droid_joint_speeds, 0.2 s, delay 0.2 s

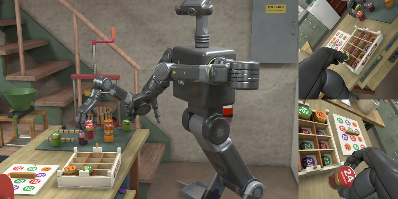R joints 18 34 -7 115 39 -87 4, 454 -268 161, 0 -1 -100, 95 31 0, 44, tips 15 16 124, 24 75 126, 6 76 125, -10 43 56, -22 42 51. L joints 109 65 -104 133 89 -51 15, 347 148 292, 0 0 -100, -57 82 0, 96, tips 15 12 123, 21 -106 124, 4 -106 125, -13 -107 122, -28 -104 102. Torso joints 375. Base. Camera 1010 1564 740, -42 -88 -23, -90 44 -2

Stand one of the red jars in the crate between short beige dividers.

[0.45, -0.47, -0.41, -0.58, -0.36, 0.11, 0.11, 0.69, 0.000, 0.000, 0.000, 0.000, 0.000, 0.000, 0.000, 0.000, 0.000, 0.000, 0.000, 0.000, 0.000, 0.000, 0.000, 0.00, 0.00, 0.00, 0.00, 0.00, 0.00, 0.00, 0.00, 0.000, 0.000, 0.000, 0.000, 0.000, 0.000, 0.000, 0.000, 0.000, 0.000, 0.000, 0.000, 0.000, 0.000, 0.000, 0.000, 0.000, 0.000, 0.00]
